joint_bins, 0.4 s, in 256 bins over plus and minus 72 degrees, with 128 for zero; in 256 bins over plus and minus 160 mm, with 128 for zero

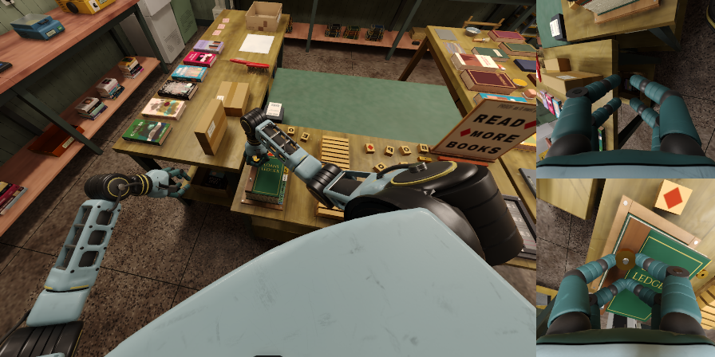R joints 27 12 -19 75 19 -98 121, 518 -215 114, -1 1 -100, -28 -96 -1, 19, tips 18 -17 130, 19 18 131, -19 5 126, -19 -5 126. L joints 27 29 -37 95 -123 67 169, 525 74 188, 27 -54 -80, -63 53 -57, 11, tips 19 13 131, 19 -14 131, -19 -14 131, -19 14 131. Torso joints 917. Base. Head -30 60. Camera 113 -34 740, 43 -25 -87, -50 -87 0

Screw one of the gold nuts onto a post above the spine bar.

128 127 128 127 126 128 142 9 128 128 128 128 128 128 128 128 128 128 128 128 128 128 128 128 128 128 128 26 128 128 128 128 128 128 128 128 128 128 128 128 127 128 128 128 128 128
